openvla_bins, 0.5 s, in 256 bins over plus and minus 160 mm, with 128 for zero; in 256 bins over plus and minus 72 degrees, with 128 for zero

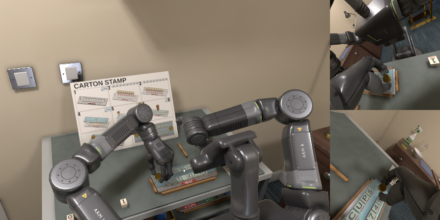R 168 196 973, -2 85 52, 84 -27 47, 28, tips 15 25 124, 24 68 126, 6 68 126, -10 40 66, -22 39 60. L -23 228 903, -2 86 51, -74 -35 57, 28, tips 15 -26 124, 24 -68 126, 7 -68 126, -10 -41 65, -21 -39 59. Base. Camera 723, 4 -85 -52

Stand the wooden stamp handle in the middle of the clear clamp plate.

135 106 115 128 112 118 89 128 125 129 128 130 128 128 130 128 128 128 128 128 128 128 129 105 113 128 128 128 89 128 131 128 128 126 128 128 126 129 128 128 128 128 128 128 128 128 128
